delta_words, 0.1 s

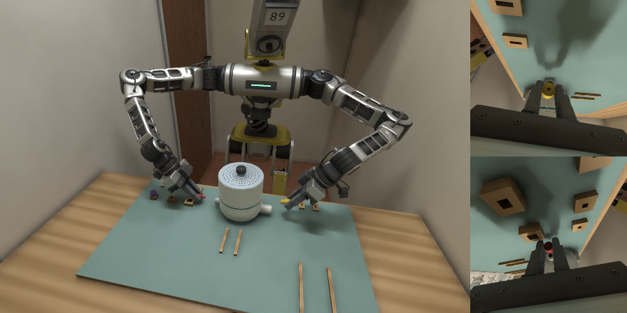R -122 547 622, 62 77 -14, 21 1 98, 14. L 172 514 556, -58 81 12, -30 -8 -95, 22. Base. Camera 583, 0 53 85, 100 -1 0

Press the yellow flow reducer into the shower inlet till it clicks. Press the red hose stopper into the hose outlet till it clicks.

R right 0 tipaway 0 close 14 L right 7 down 28 near 2 tipaway 4 ccw 4 tipleft 2 close 22 B500500500
